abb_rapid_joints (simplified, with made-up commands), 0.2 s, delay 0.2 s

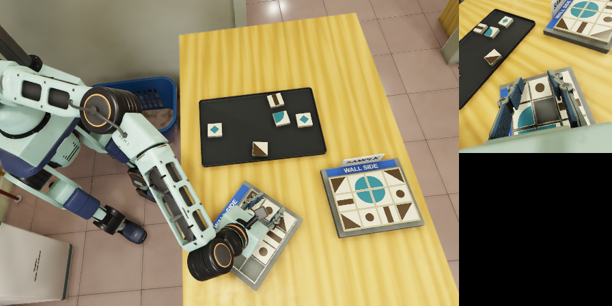R joints -11 83 -58 53 105 91 60, 722 72 64, 15 70 -70, 98 -21 -1, 55. Torso joints 420. Base. Camera 794 -154 880, -26 36 -90, 90 43 -9
MoveAbsJ [-11.2,83.3,-57.7,52.6,104.9,90.8,60.4], v10, fine, tool0;
g_MoveTo 55.3;
Set_torso [419.5];
Set_base [0.0,0.0,0.0];

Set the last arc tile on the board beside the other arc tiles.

MoveAbsJ [-29.3,74.4,-58.0,79.1,111.2,82.6,60.2], v600, fine, tool0;
Set_torso [418.4];
